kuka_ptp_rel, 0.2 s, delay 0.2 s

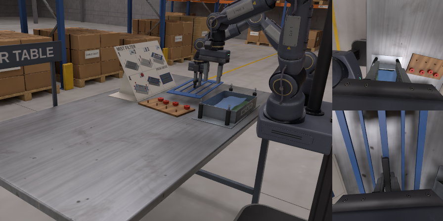R joints -2 56 5 66 -27 63 -77, 605 -172 57, 0 0 -100, -100 -9 0, 14. L joints -3 -1 -2 118 -22 65 -79, 336 264 206, 1 0 -100, 100 -1 1, 44. Torso joints 540. Base. Camera -144 1409 491, 49 -81 -33, -85 -53 5

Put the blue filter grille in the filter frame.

R: PTP_REL {A1 -0.41, A2 -0.86, A3 0.19, A4 -0.45, A5 0.25, A6 1.47, A7 -0.10}
R: GRIP(6.9)
L: PTP_REL {A1 0.02, A2 0.04, A3 -0.02, A4 -0.11, A5 0.03, A6 0.11, A7 -0.08}
L: GRIP(3.9)
